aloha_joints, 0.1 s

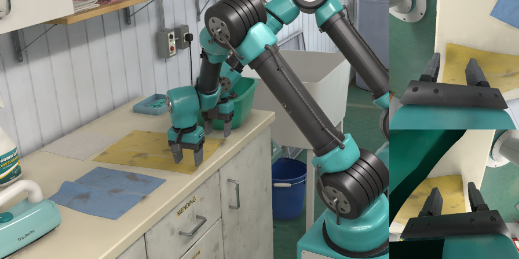R joints -21 37 110 -25 40 122, 581 -87 939, 2 5 -100, -99 -17 -2, 55. L joints -17 31 119 -25 34 137, 545 136 938, 4 -12 -99, 99 16 2, 55. Camera -382 1383 1635, 54 -76 -36, -83 -56 -7
[-0.291, 0.543, 2.083, -0.434, 0.587, 2.391, 0.59, -0.366, 0.649, 1.928, -0.441, 0.706, 2.123, 0.59]

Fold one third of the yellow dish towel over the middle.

[-0.277, 0.564, 2.090, -0.455, 0.559, 2.401, 0.59, -0.359, 0.666, 1.941, -0.458, 0.678, 2.139, 0.59]
